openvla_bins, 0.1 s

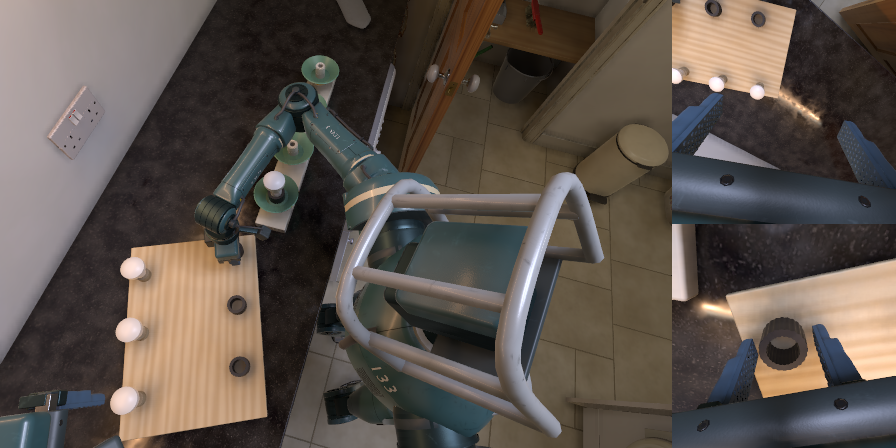R -248 62 905, -8 38 92, 17 91 -37, 54. L -240 233 349, -7 39 92, 13 92 -38, 110. Base. Camera 903, 7 -39 -92

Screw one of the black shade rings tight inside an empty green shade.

128 128 128 128 128 128 84 128 128 128 128 128 128 255 128 128 128
